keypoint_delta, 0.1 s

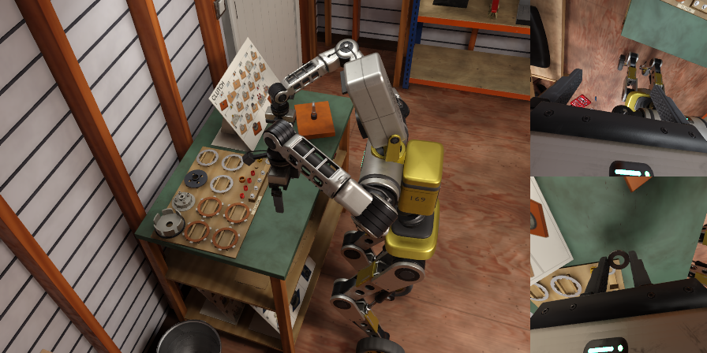R -71 1417 1470, 0 100 -1, 96 0 -28, 33. L -51 1060 881, 0 100 0, 27 0 96, 110. Base. Camera 1527, -7 75 66, 100 10 0

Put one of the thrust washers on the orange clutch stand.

R531487539532500491472500509 L500500500 B500500500
